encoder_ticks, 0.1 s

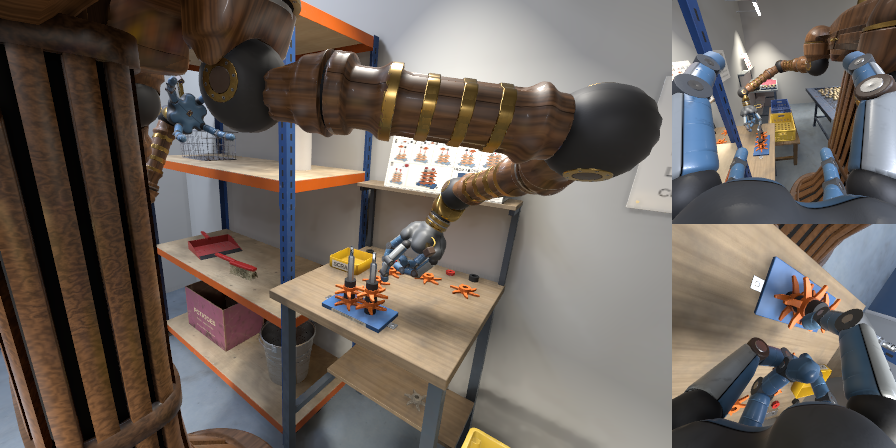R joints 69 86 -112 110 106 -65 -39, 527 -284 115, -20 41 -89, 33 89 33, 5, tips 0 22 147, 47 0 179, 0 47 179, 28 1 108. L joints 89 30 -38 134 151 -97 106, 299 302 550, -5 -100 4, -74 7 67, 195, tips 0 110 179, 110 0 179, 0 -110 179, -110 0 179. Torso joints 401. Base. Camera -200 -653 495, 74 61 -28, 65 -76 4
2829,3023,774,3303,3256,1308,1599,5,0,22,147,47,0,179,0,47,179,28,1,108,3062,2392,1615,3570,3762,945,3254,195,0,110,179,110,0,179,0,-110,179,-110,0,179,401,0,0,2048

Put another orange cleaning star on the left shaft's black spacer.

2769,3000,777,3241,3255,1324,1626,1,0,26,141,48,0,179,0,47,179,26,0,113,3062,2393,1615,3571,3763,946,3255,195,0,110,179,110,0,179,0,-110,179,-110,0,179,400,0,0,2048
